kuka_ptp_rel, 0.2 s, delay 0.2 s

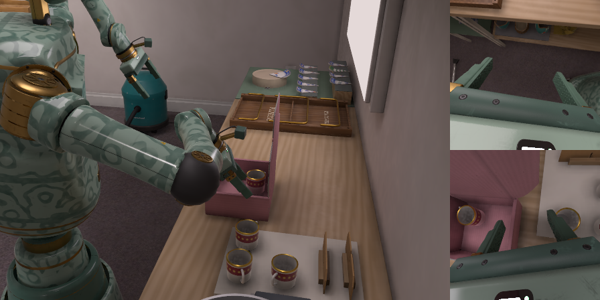R joints 78 34 -92 117 65 -107 -51, 511 -124 136, 60 -8 -80, -14 -99 0, 76. L joints 10 140 -47 142 7 -13 -90, 343 442 227, 52 2 -85, -43 -85 -28, 110. Torso joints 293. Base. Camera 218 -1042 726, 23 86 -46, 97 -25 0

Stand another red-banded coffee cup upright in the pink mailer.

R: PTP_REL {A1 -1.46, A2 6.64, A3 -0.51, A4 2.52, A5 -3.63, A6 6.17, A7 -5.93}
L: PTP_REL {A1 -0.10, A2 -0.08, A3 0.05, A4 -0.14, A5 -0.01, A6 0.08, A7 -0.02}
